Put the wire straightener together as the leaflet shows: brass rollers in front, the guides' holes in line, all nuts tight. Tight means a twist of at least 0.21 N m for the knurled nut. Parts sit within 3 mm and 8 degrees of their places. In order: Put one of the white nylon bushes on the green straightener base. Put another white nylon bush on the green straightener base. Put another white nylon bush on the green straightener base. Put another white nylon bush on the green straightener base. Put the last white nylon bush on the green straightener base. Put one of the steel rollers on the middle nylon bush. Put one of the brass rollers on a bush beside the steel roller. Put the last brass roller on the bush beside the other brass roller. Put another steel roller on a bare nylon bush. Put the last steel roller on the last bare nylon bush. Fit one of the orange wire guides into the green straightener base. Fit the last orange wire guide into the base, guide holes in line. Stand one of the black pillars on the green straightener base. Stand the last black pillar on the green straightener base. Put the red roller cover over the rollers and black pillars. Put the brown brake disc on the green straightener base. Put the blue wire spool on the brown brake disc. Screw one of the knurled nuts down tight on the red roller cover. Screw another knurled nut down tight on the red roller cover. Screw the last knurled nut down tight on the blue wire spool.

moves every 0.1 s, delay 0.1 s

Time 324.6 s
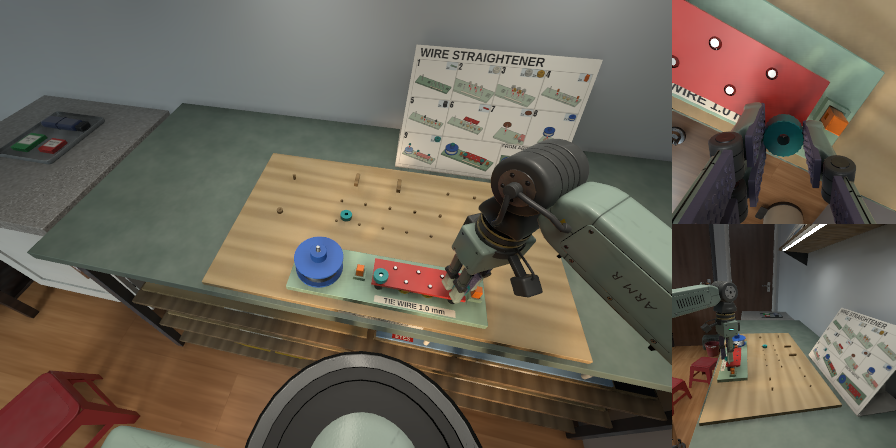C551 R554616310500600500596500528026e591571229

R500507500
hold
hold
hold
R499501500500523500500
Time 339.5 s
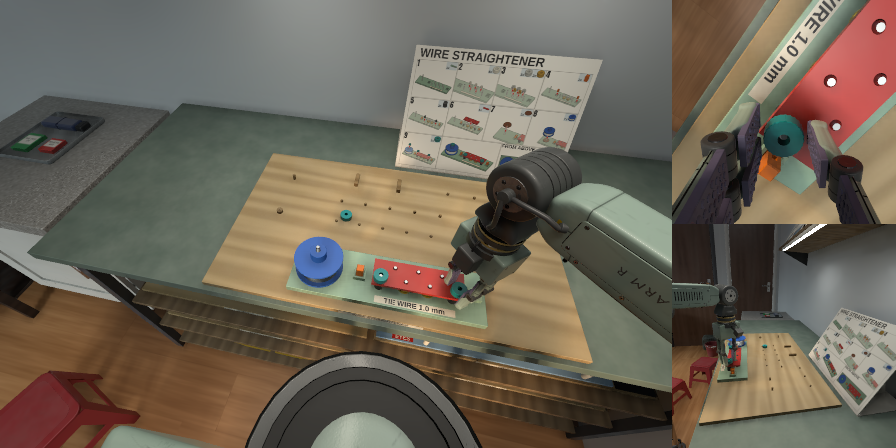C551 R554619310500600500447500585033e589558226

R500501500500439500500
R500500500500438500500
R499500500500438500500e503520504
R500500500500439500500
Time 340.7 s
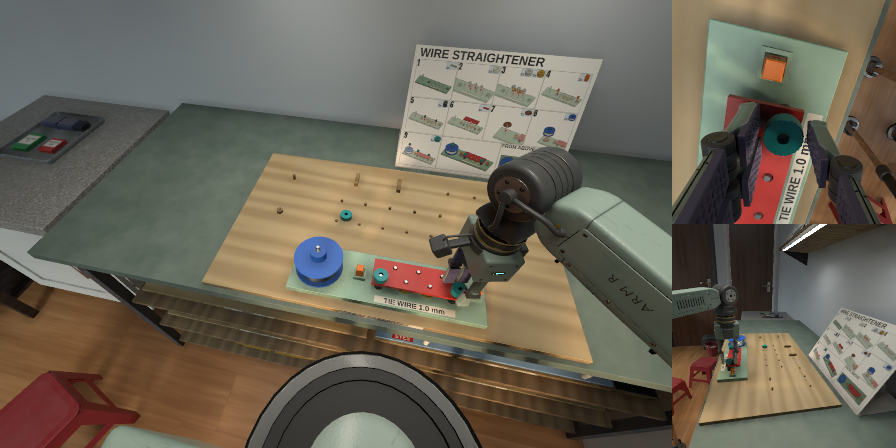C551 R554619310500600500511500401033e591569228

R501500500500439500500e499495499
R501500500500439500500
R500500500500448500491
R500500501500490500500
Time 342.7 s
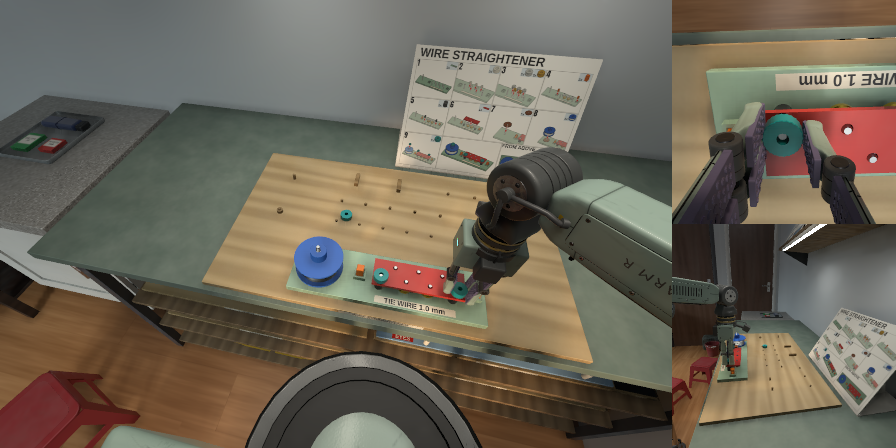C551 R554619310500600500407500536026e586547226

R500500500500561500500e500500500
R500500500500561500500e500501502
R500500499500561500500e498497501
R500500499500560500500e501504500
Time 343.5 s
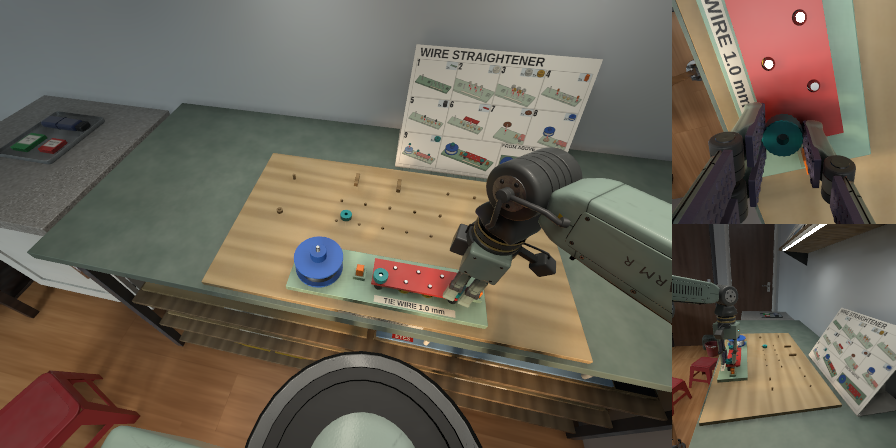C551 R554619310500600500555500583026e585545226

R499500500500514500500
hold
hold
R499500500500475500507
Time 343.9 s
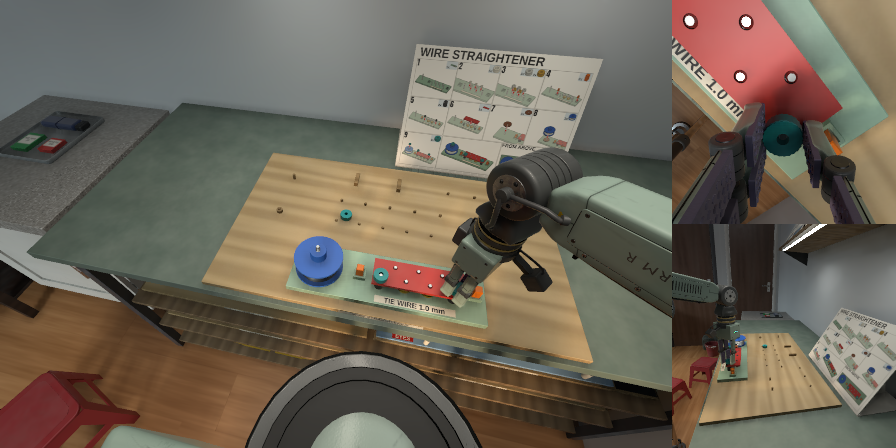C551 R554619310500600500579500562026e584542226

R499500500500450500500
R499500500500439500500
R500500500500439500500e508524502
R500500500499439500500
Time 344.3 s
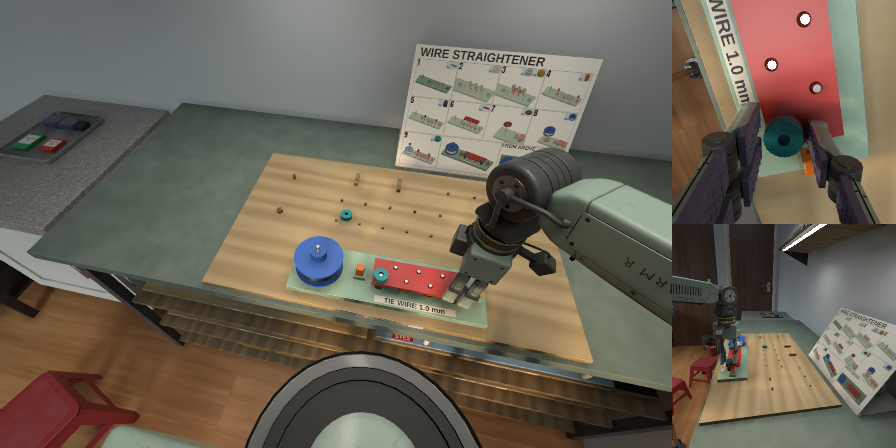C551 R554619310500600500532499595033e586547226

R500500500500440500500
R500500500500439500500
R500500500500439500500
R500500500500438500500e505522502
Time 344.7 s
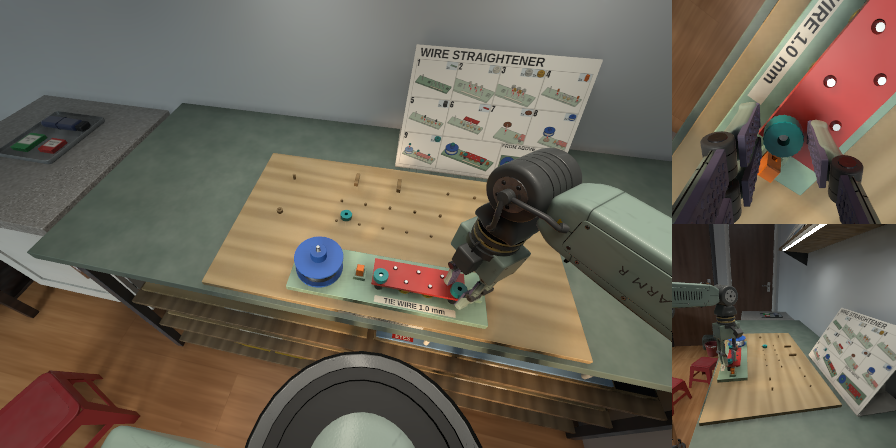C551 R554619310500600500447500585033e589556226

R500500500500439500500
R500500500500440500500
R500500500500440500500
R500500500500440500500
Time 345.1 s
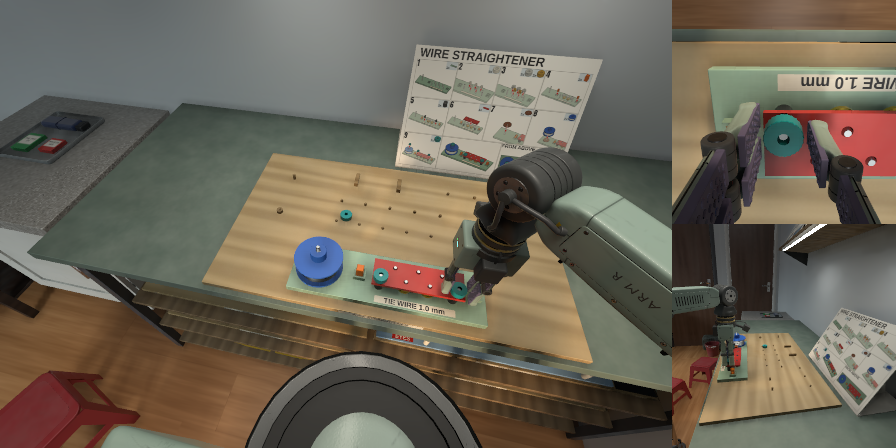C551 R554619310500600500401500510033e591565227

R500500500500438500500
R500500500500439499500
R500501500500440500500e500499500
R500500499500440500500
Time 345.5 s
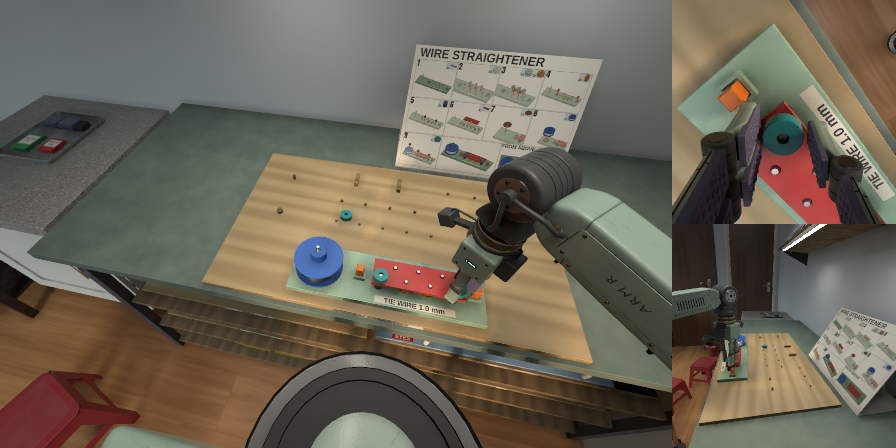C551 R554619310500600500430500429033e591571228

R501500499500439500500
R500500500500440500500e499496501
R500500501500439500500e499490500
R500500500500439500500
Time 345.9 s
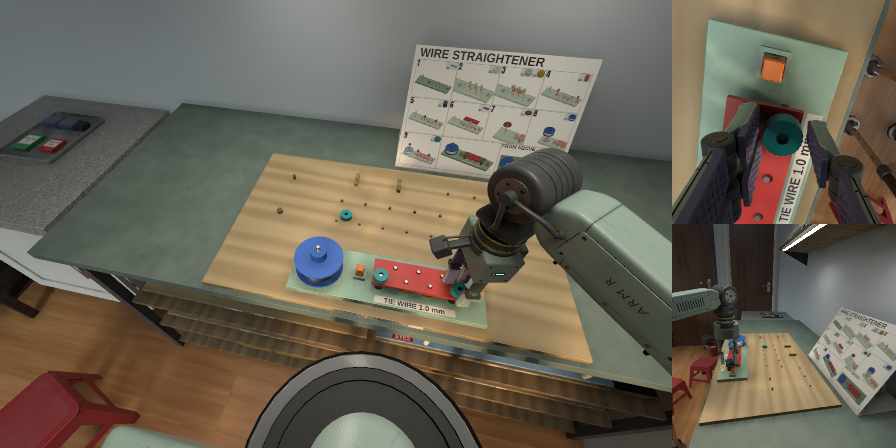C551 R554619310500600500511500401033e591570228

R500500500500439500500e501505500
R500500500500440500500e499493500
R500500500500447500481
R501500500500487500500
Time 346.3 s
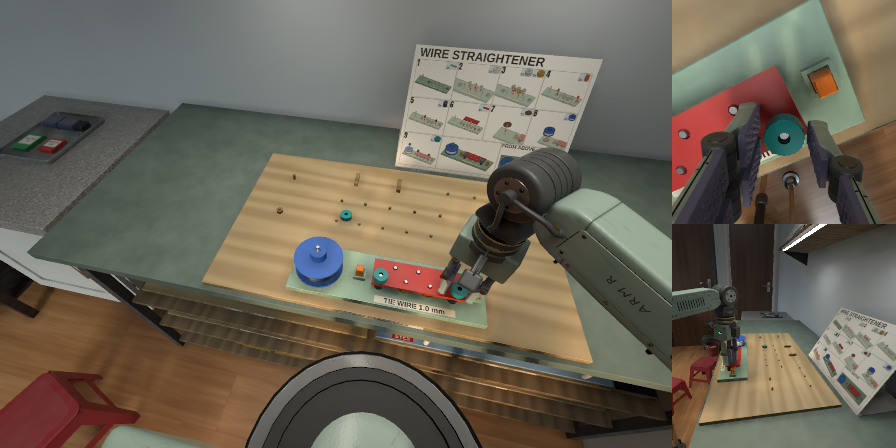C551 R554619310500600500584500446033e591569228

R500501500500531500500
R500500500500553499500
R500500500500558499500
R500500500500558500500
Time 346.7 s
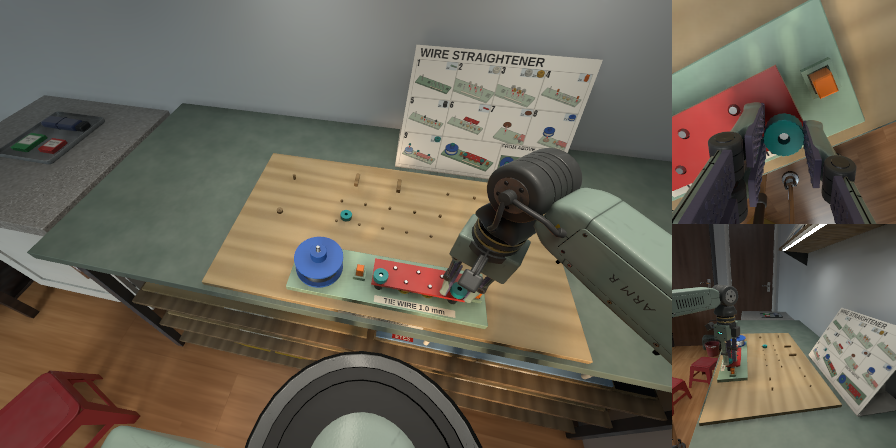C551 R554619310500600500571500430026e591566227

R500500500500558500500
R500500500500557500500
R500500500500558500500
R500500500500558500500
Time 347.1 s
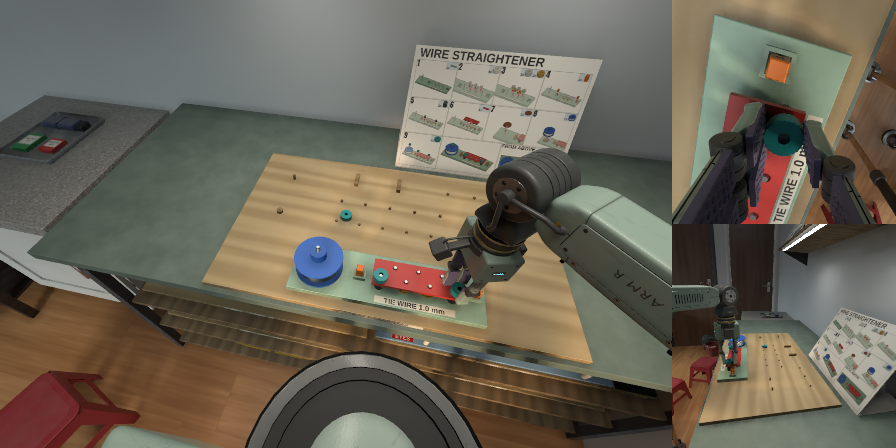C551 R554619310500600500495500400026e590560227

R500500499500558500500
R500500499500557500500
R500500499500558500500
R499500500500557500500
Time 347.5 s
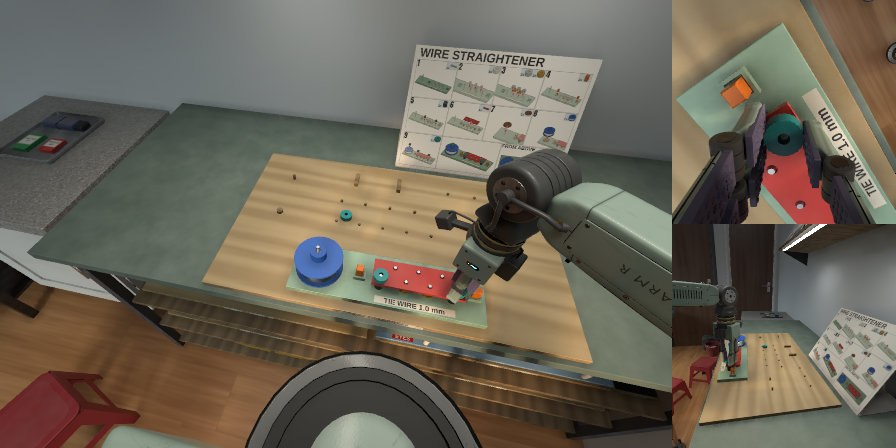C551 R554619310500600500421500438026e588552226

R499500500500557500500e498494501
R499500500500557500500
R499500500500557500500e501503501
R499500500500558500500e501503501
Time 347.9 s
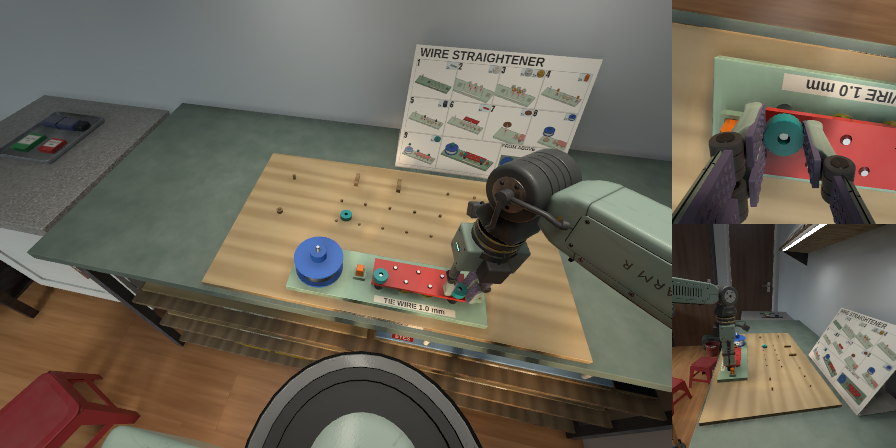C551 R554619310500600500401500517026e586547226

R499500500500559500500e500500501
R499500500500558501500e500501502
R499500500500558501500e499497500
R499500500500557500500e501502500
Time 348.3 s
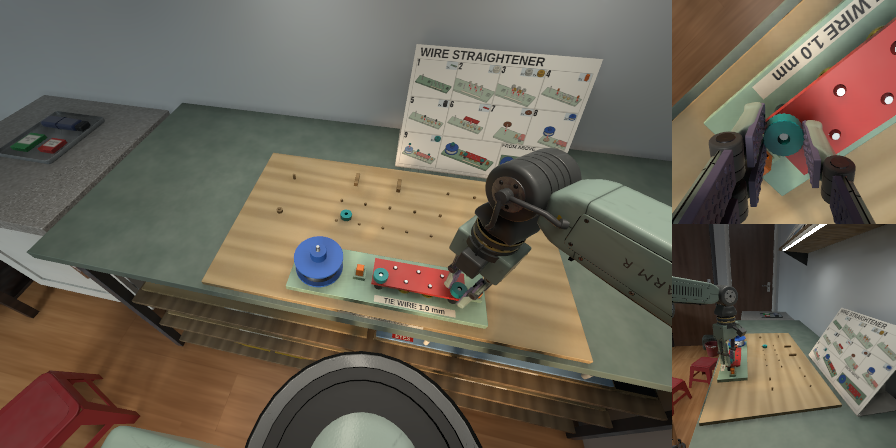C551 R554619310500600500448500585026e586547226

R499500500500558500500e501502500
R500500500500557500500
R500500500500555501500e497491500
R500500500500534500500e500499498
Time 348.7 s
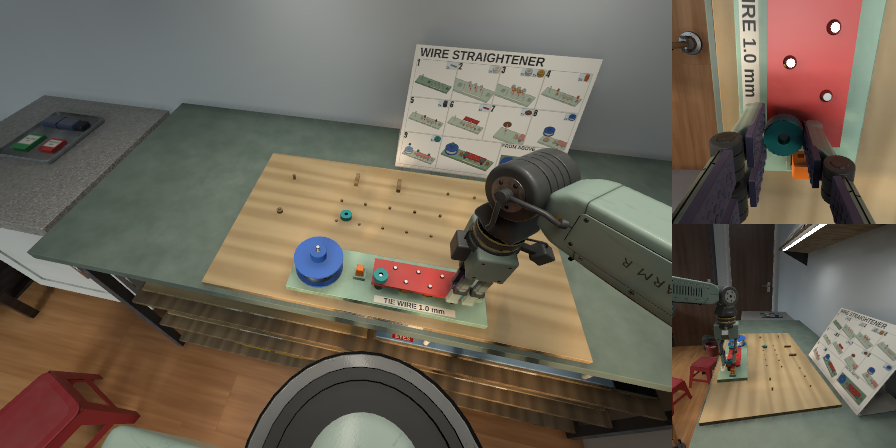C551 R554619310500600500529500596026e585546226

R500500500500513500500
hold
hold
R500500499500511500500
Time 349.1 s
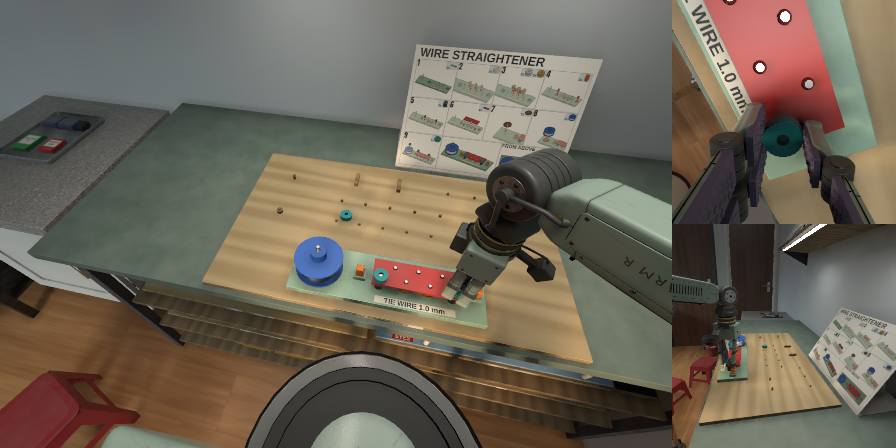C551 R554619310500600500556500583025e585546226

R500500499500520500500
R500500499500524500500
R499500499499523500500
R499500500499515500500
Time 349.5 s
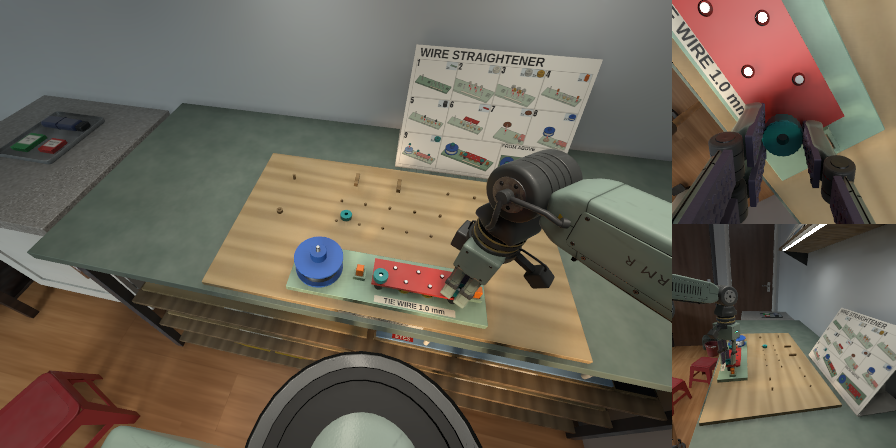C551 R555619310500600501573499569026e584543226

R499500500500507501500
hold
hold
R499500500500500500510
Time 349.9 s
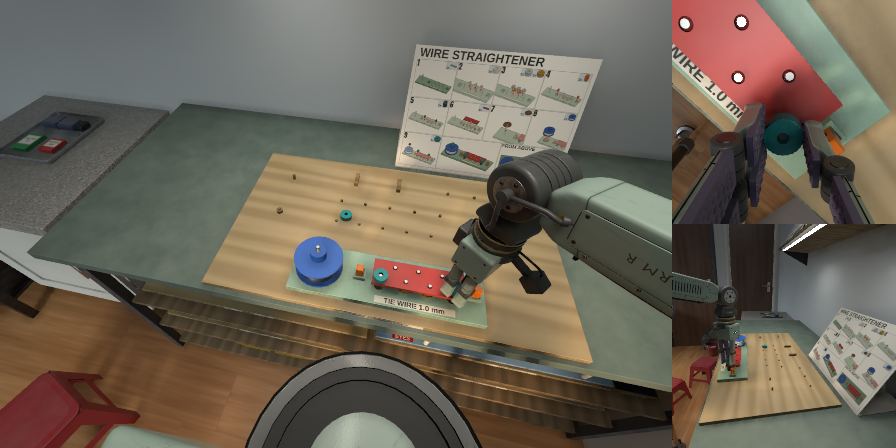C551 R555619310500600500581500558025e584541226

R499500500500500500507
hold
hold
hold
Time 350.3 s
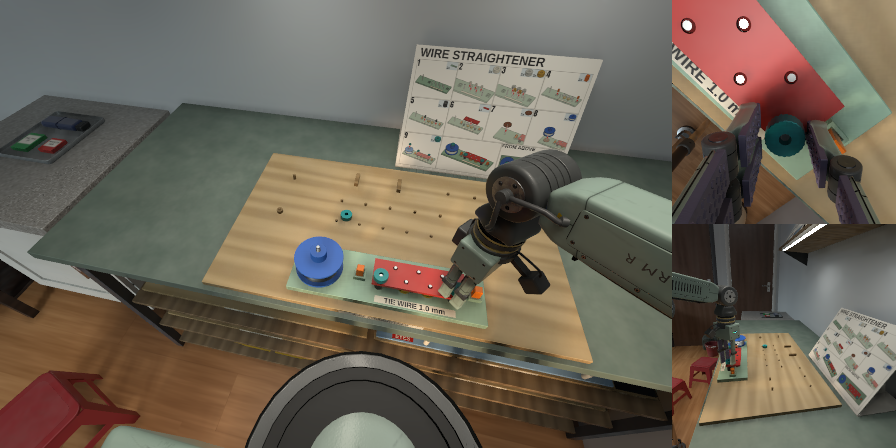C551 R554619310500600500581500558032e584541226

hold
R500490500e499500500
R499481501500499500500e501504498
R496481505500491500500e504506504
R492487510500481500503
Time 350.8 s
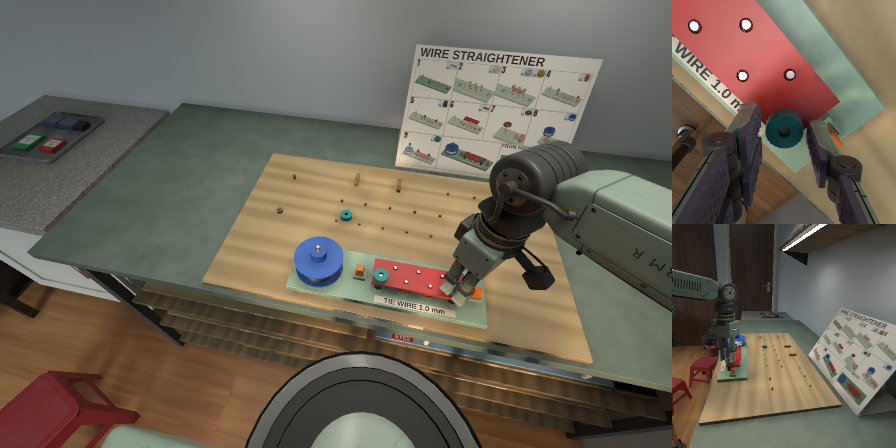C551 R554615310500600500581500559032e584542225

R486491516500474500500
R481493521500470500500
R478495524500466500500
R476496526500463500500
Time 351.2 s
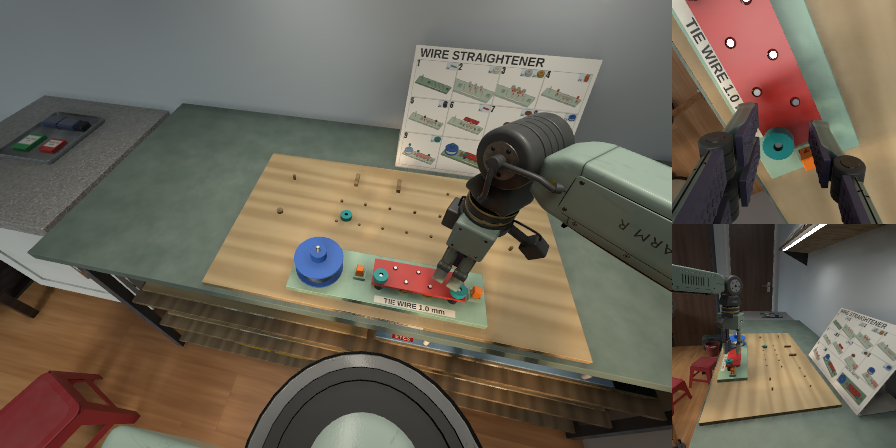C551 R549611316500600500557500582035e586544234

R476497526500461500500e505511542
R475499527500459500500e503513545
R475500528500457500503e501514545
R475501528500455500500
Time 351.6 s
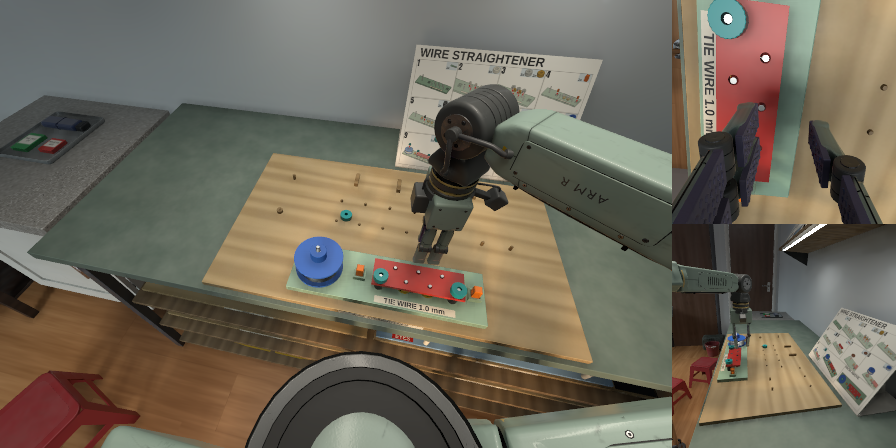C551 R539609327500600500502500600035e588547252

R475502527500455500500
R475502527501454500500
R475503528501453501500
R474505528500453501500
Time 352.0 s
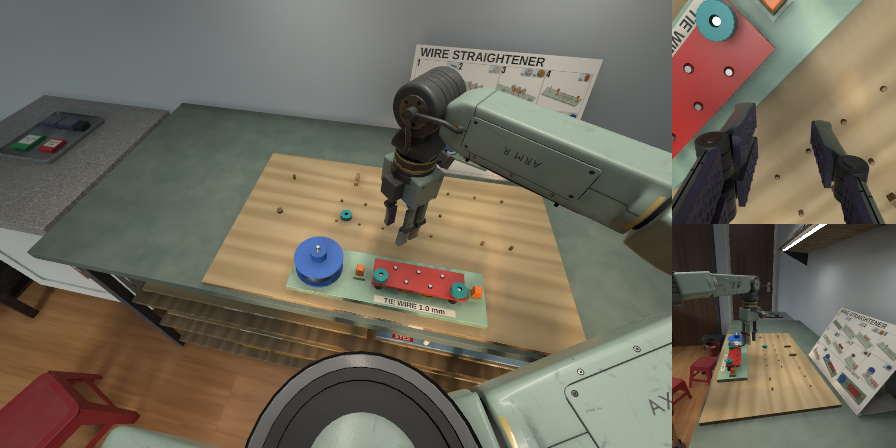C551 R528610339500600500440501580038e587552271

R475507527500454500500
R475507526501454500500
R477508526501456500500
R477510525501457500500
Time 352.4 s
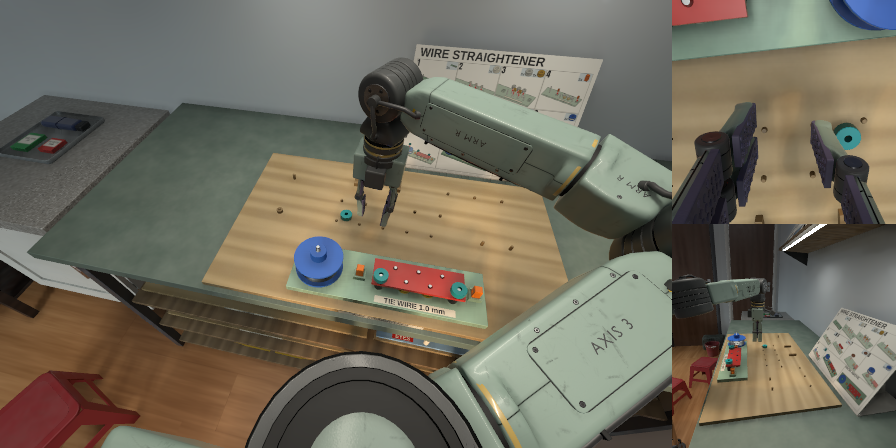C551 R517612351500600499403500524038e581558287

R480513523501460500500e486517527
R482515520501462500500
R486517515500466501500
R490516510500469501500
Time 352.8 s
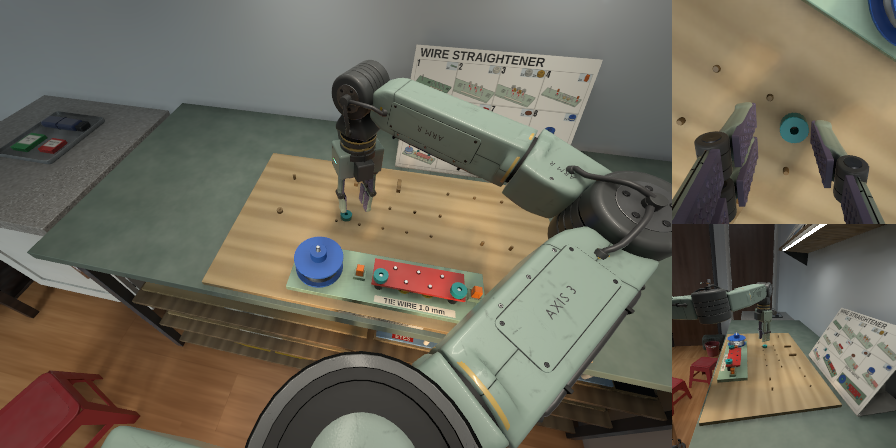C551 R508618361500600500407500464038e574564300

R495513506501471500500
R498509502501476500500
R500505500500486500500
hold
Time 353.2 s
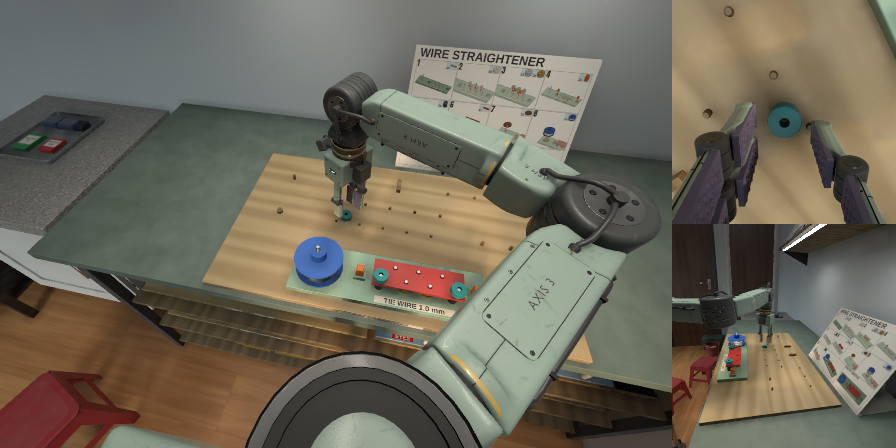C551 R505624364500600500430500429038e572568303

hold
hold
R500502500
R500506500
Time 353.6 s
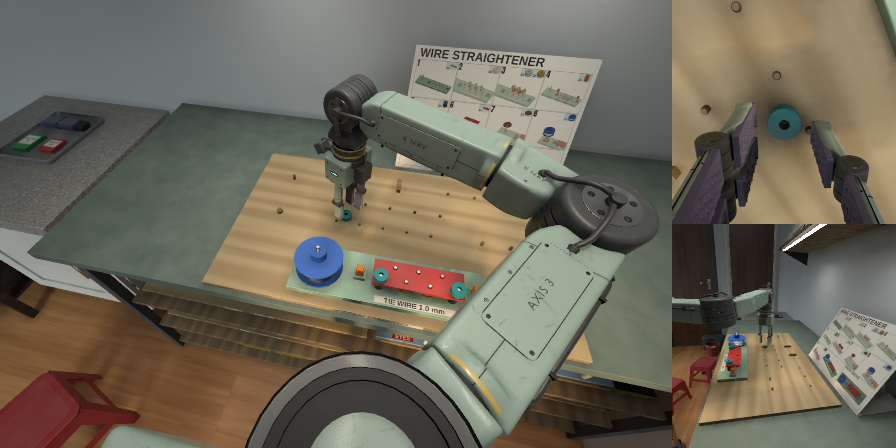C551 R506624364500600500433500426038e572569303

R500511500
R499513500
R499510500
R499507500501500500486
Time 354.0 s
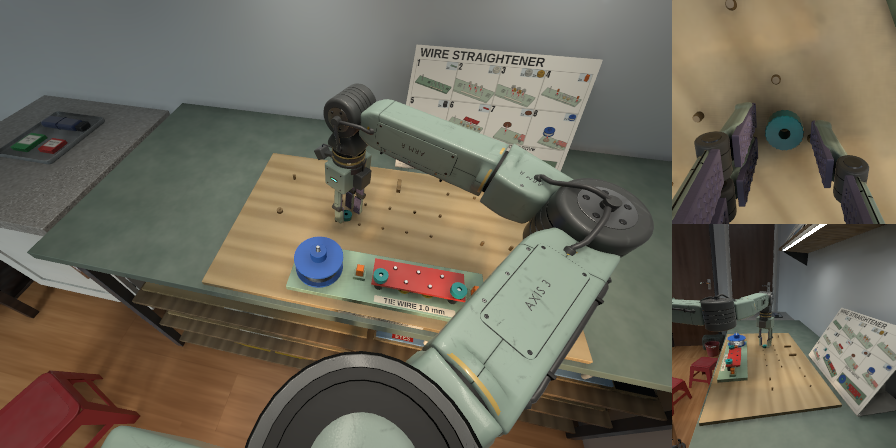C551 R505628364500600500432500426038e573570303

R500504500
hold
hold
R500500500
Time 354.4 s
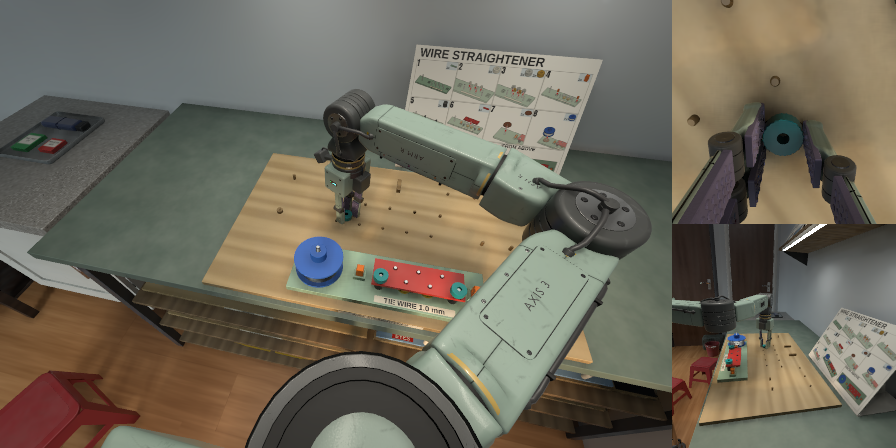C551 R505630364500600500432500426026e573571303

hold
R500500500500500500497
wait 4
R500493500
R500485500500499500500
R499481498500490500500
R499481496499481500500
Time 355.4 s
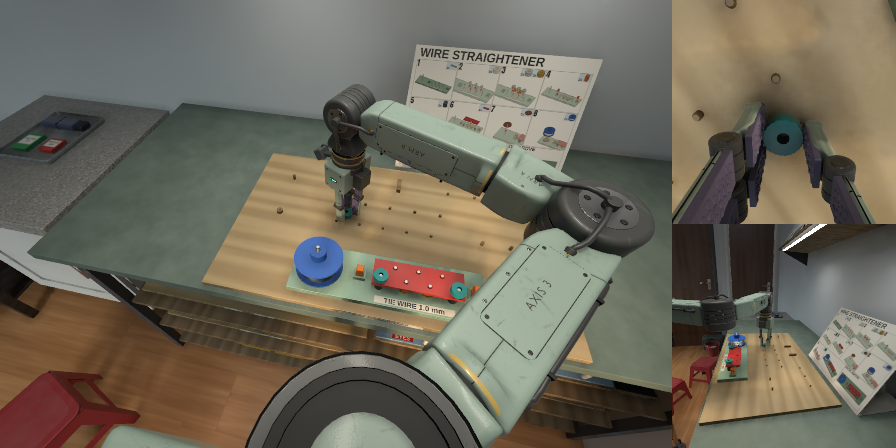C551 R505627364500600501433500426026e573570303

R498481494499474500500
R497481491500470500500
R495482488500466500500
R494482486500463500500e501498498
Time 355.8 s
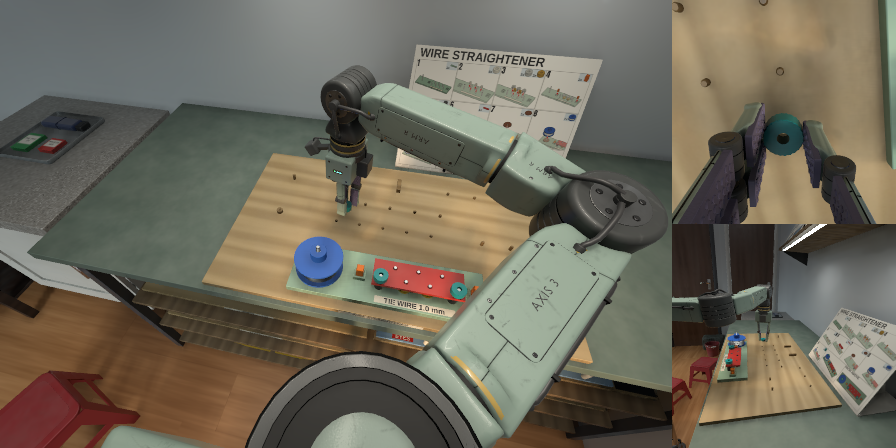C551 R504619361500600500463500407026e573566303

R493483484500460500500e501502499
R493485482500458500500e501490496
R493487482499457500500e502483494
R492488481499455500500e501489496
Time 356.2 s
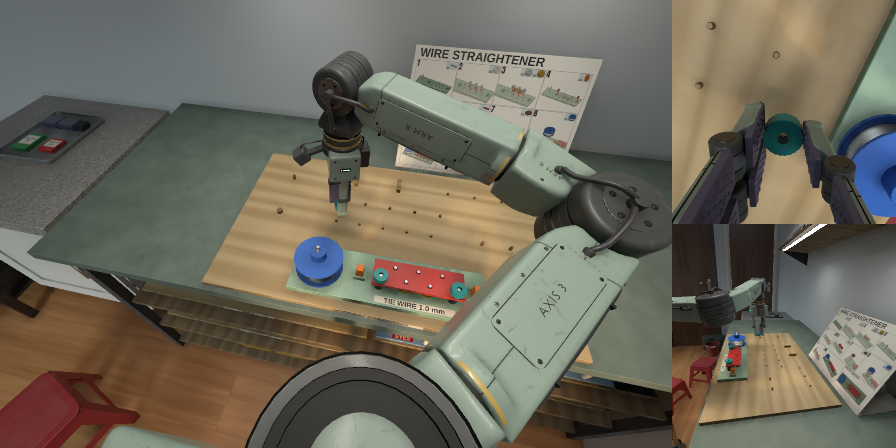C551 R502611354500600501519501402026e574564301

R492489480499453500500e502490495
R492490479500452500500e502489494
R492491479500452500500e501496497
R492493479500452500500e500494497
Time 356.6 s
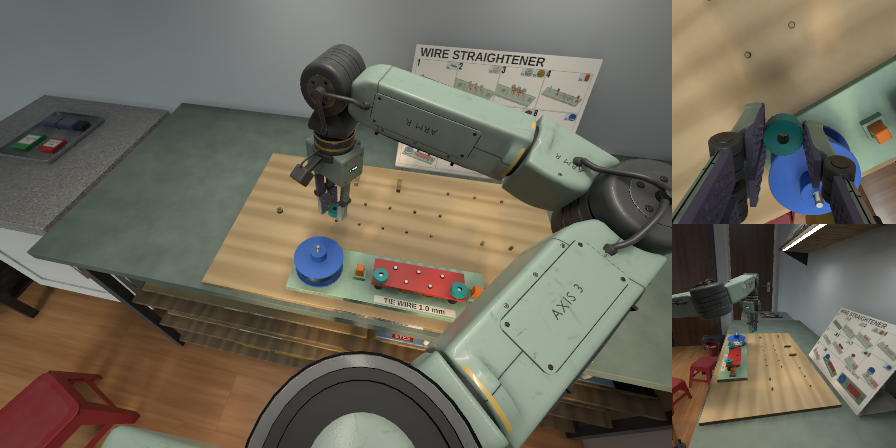C551 R498607346500600500577500436026e574559299

R492495480499454500500e500490496
R492495480499454500500
R492496481499456500500e501502500
R492498482500457500500e500495498
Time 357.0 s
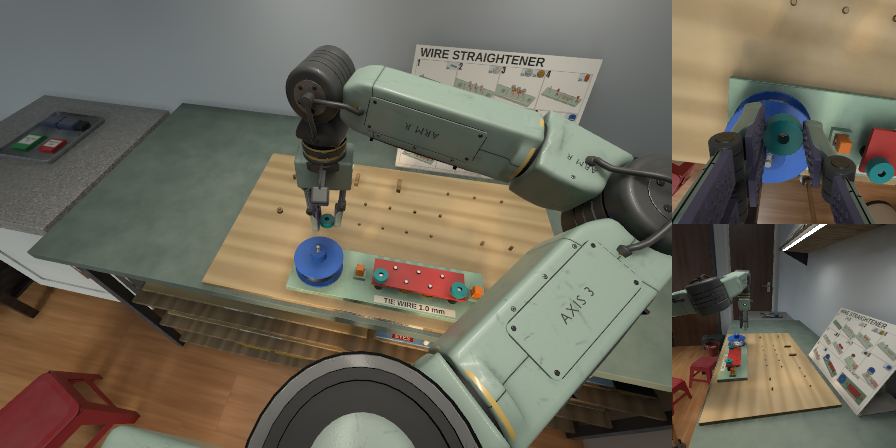C551 R495604337500600500600500500026e575557298

R493500483500459500500e500498499
R494502485499461500500
R496505489499464500500
R497506493500468500500
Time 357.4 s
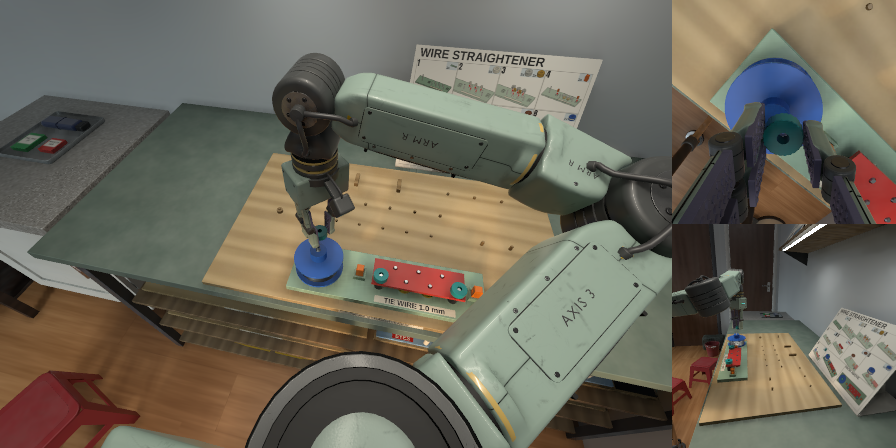C551 R492604330500600500582500557026e575558298

R499506496500472500500
R499505499500476500500
R500503500500485500500
R500501500
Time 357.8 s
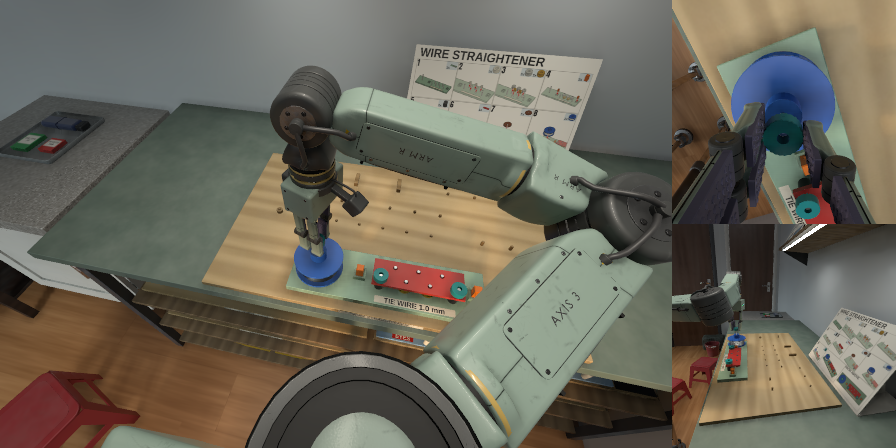C551 R491606328500600500551500586026e575564300

hold
hold
R500501500
R500503500
R500505500
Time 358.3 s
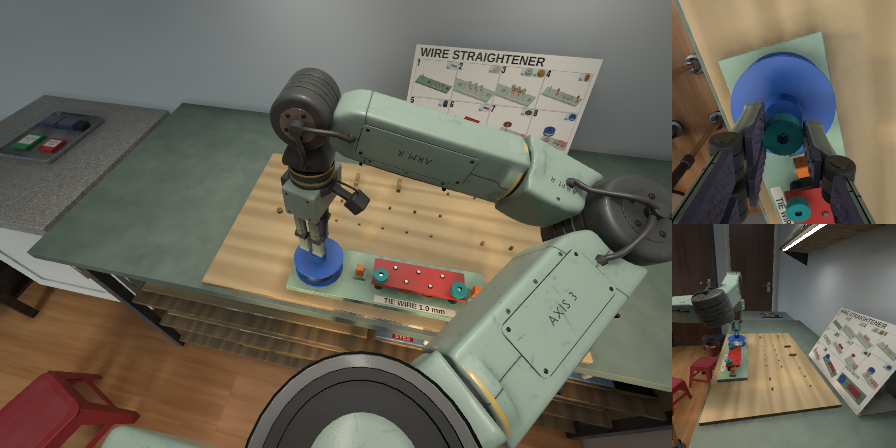C551 R491607328500600500547500588026e575565300

R500506500
R500506500
R500506500
R500504499
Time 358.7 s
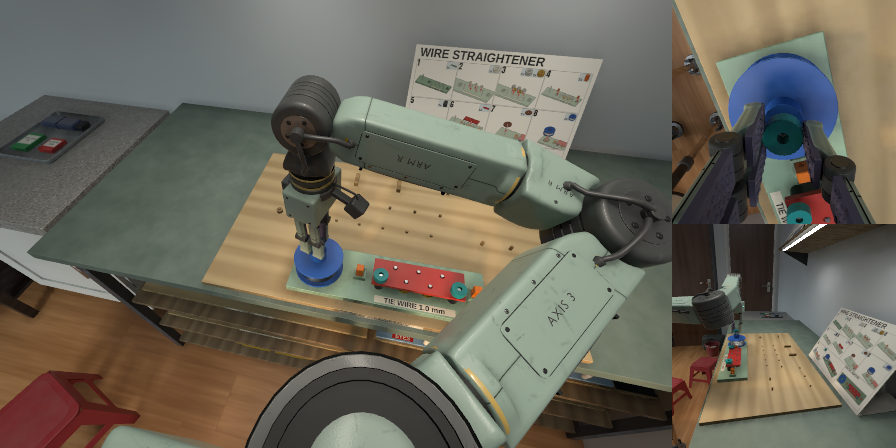C551 R491609328500600500547500588026e575566300

hold
hold
R500501500499523500500
R500501500499547500500
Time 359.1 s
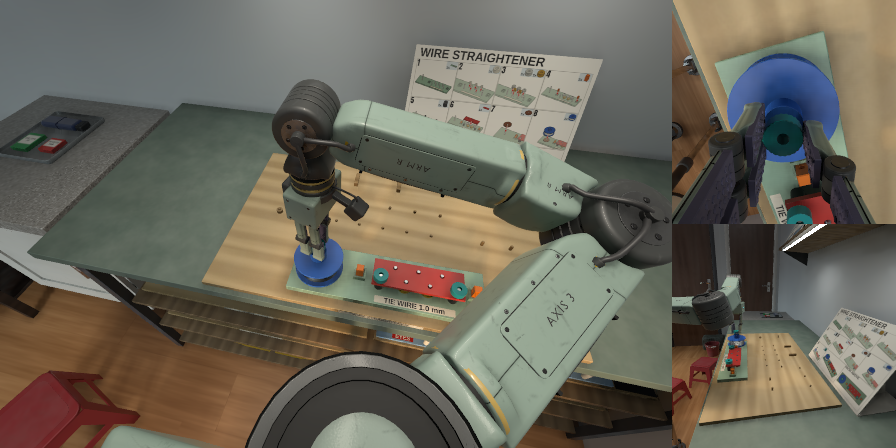C551 R491610328500600500550500587026e575567300

R500501500500556500500
R500501500500557500500
R500501499500558500500e500475491
R500501499500558500500
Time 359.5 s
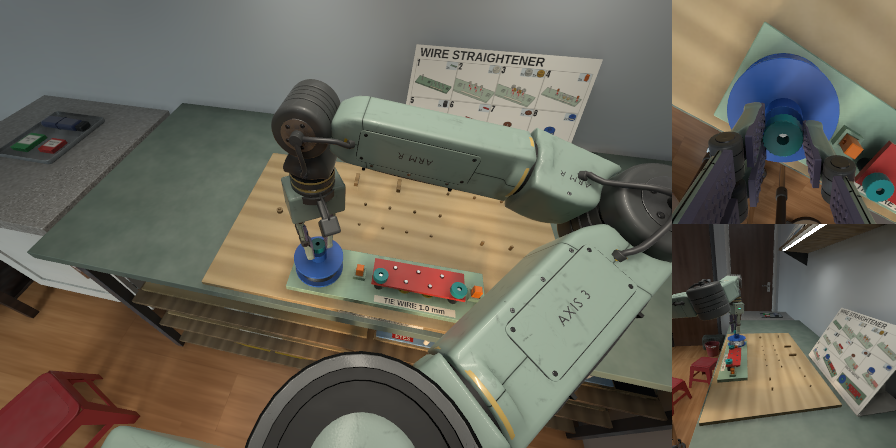C551 R491610328500600500597500523026e575560297

R500501500500558500500
R500501500500557500500
R499501500500558500500
R499501500500557500500e499493498
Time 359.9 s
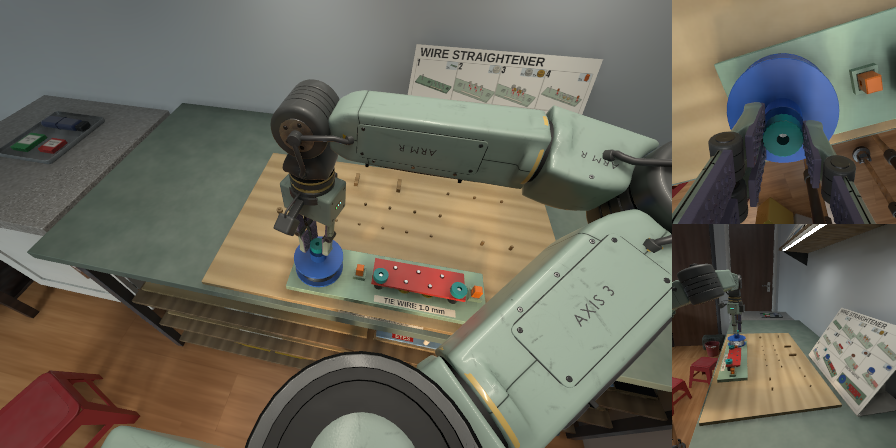C551 R491610328500600500582500443026e575549294

R499501500500557500500e501500500
R499501500500557500500e500503502
R499501500500557500500e500499500
R499501501500557500500e501502501
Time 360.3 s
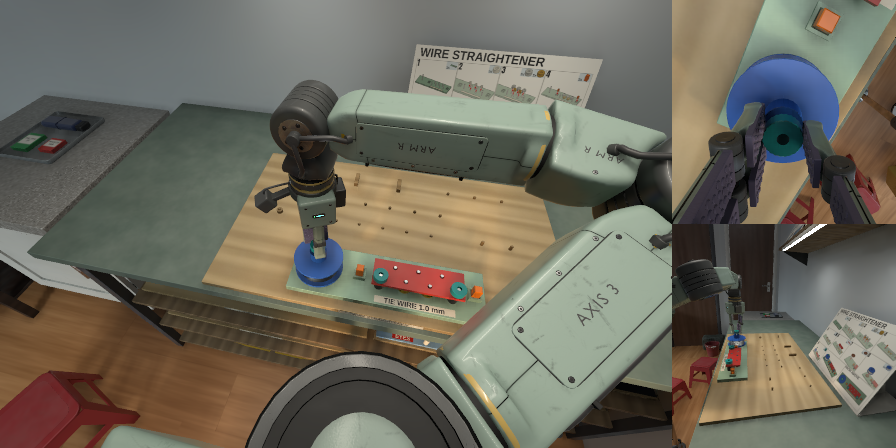C551 R491610328500600500512500401026e574546293

R499501501500557500500e501500500
R499501501500558500500e500503502
R500501501501558500500e499499500
R500501501501557500500e501502500
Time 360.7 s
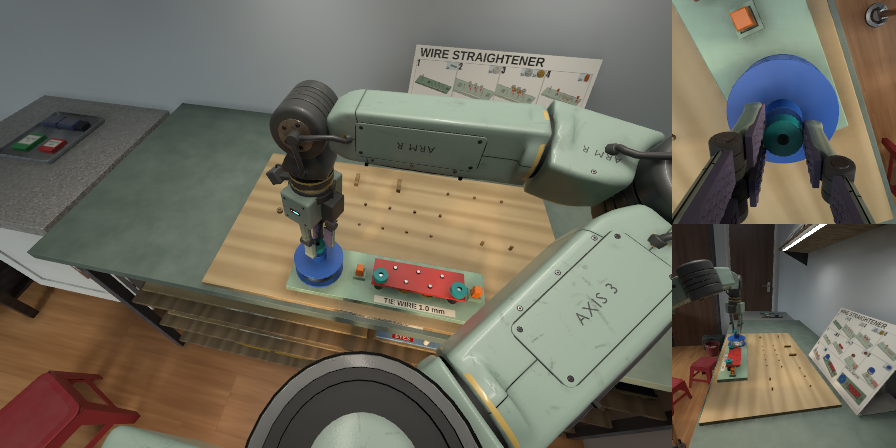C551 R491610328500600500434500425026e574547293

R500501501500557500500e500500500
R500501501500558500500e500502501
R500501501500557500500e499499500
R500501501500557500500e501502500
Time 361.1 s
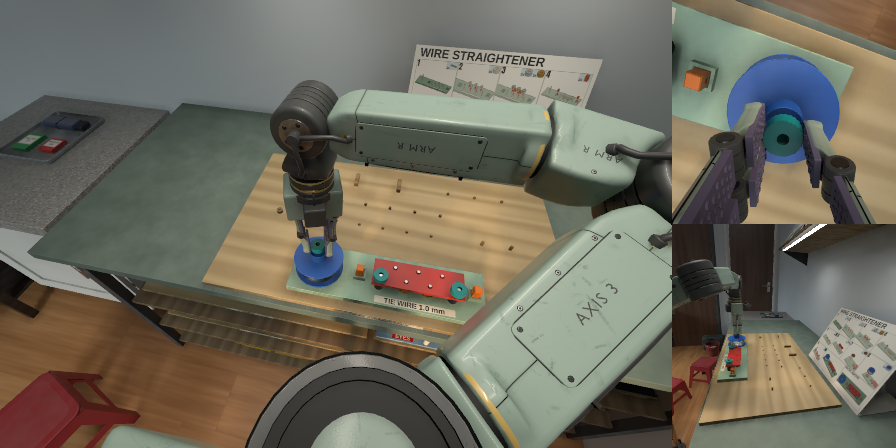C551 R491610328500600500400500498026e574546293

R501501501500558500500e499495498
R501501501500557500500e499500500
R501501501500557499500e500497499
R501501501500558499500e500502501
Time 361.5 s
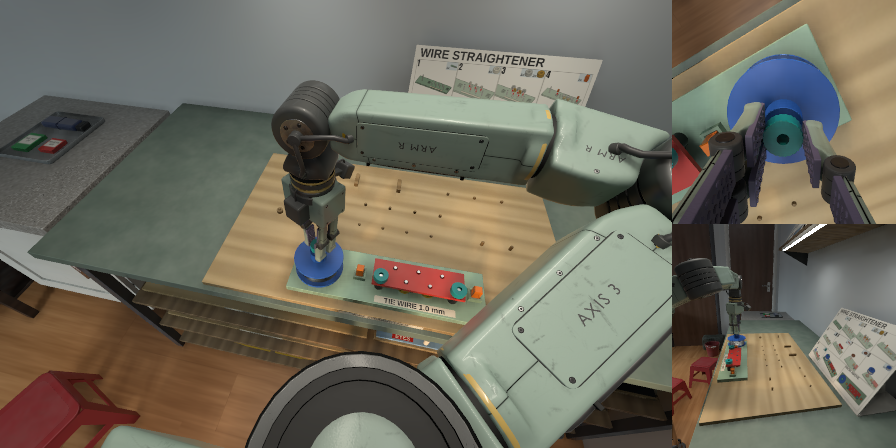C551 R491610328500600500432500574026e574546293

R501501500500557499500e499497499
R501501500500553500500
R501501500500533500500
R501501500500512499500
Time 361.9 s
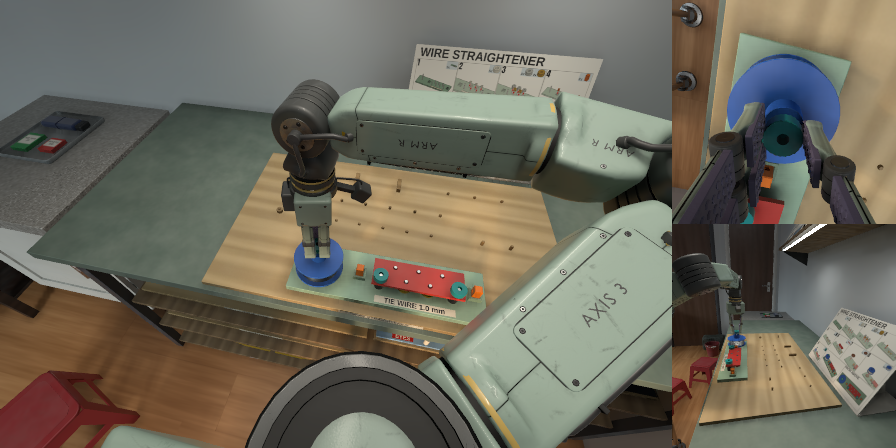C551 R491610328499600500504500600026e574543292

hold
hold
R500500500500475500507
R500500500500450500500e505525510
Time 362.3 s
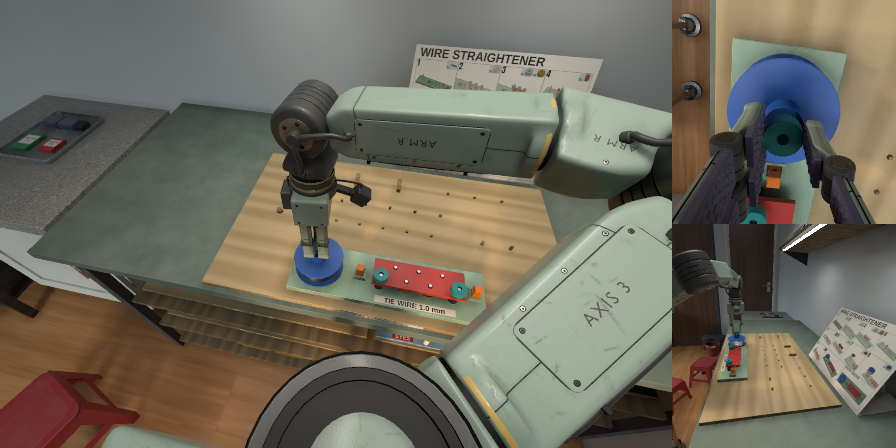C551 R491610328500600500505500600026e573541291

R500500500500440500500
R499501500500439500500
R499500500500438500500
R500500500500439500500e501525509
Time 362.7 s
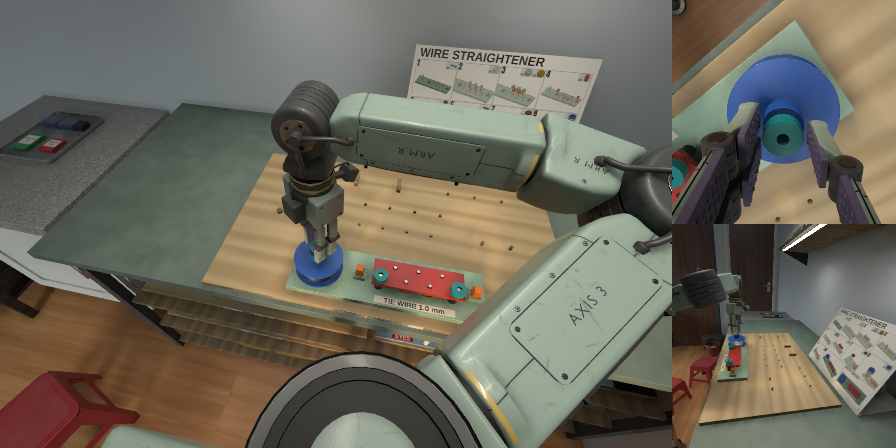C551 R491610328500600500427500568033e575552295

R500500500500439500500
R500500500500439500500
R500500499500440500500e500509503
R500500500501440500500e500504501
